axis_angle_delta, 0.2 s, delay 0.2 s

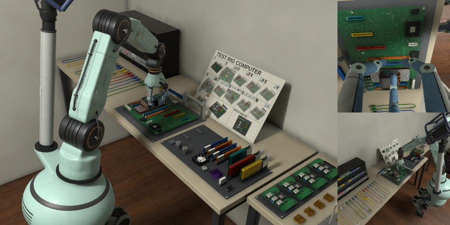R 398 185 88, 0 -1 -100, -84 54 0, 40, tips 0 -28 146, 24 14 146, -24 14 146. Base. Camera -385 -991 891, 50 69 -52, 81 -59 0

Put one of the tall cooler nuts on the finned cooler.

position: -2.4 -9.2 0.0; rotation: -0.05 0.01 -1.00 3.6; gripper: 2.3; thumb: 0.0 0.5 0.0; index: -0.4 -0.2 0.0; middle: 0.4 -0.2 0.0
base: 0.0 0.0 0.0
